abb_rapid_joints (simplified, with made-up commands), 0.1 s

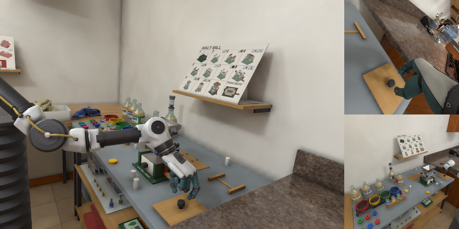R joints 36 25 57 -9 -70 53, 556 -546 79, 2 -1 -100, 46 -89 2, 40, tips 15 19 125, 24 74 125, 6 74 125, -10 41 66, -21 39 59. Torso joints 418. Base. Camera 142 -1021 471, 57 79 -22, 82 -57 8
MoveAbsJ [35.7,25.3,57.3,-8.9,-69.7,53.3], v10, fine, tool0;
g_MoveTo 39.6;
Set_thumb [14.5,19.5,124.6];
Set_index [24.0,74.2,125.1];
Set_middle [5.8,74.0,125.5];
Set_ring [-9.6,40.5,65.6];
Set_little [-21.3,38.9,59.2];
Set_torso [418.3];
Set_base [0.0,0.0,0.0];

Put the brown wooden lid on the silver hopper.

MoveAbsJ [36.1,24.7,56.8,-8.2,-69.1,50.8], v100, fine, tool0;
g_MoveTo 40.2;
Set_thumb [14.6,19.3,124.7];
Set_index [23.9,74.8,125.2];
Set_ring [-9.6,40.5,65.1];
Set_little [-21.0,38.9,59.3];
Set_base [-0.1,0.0,0.0];
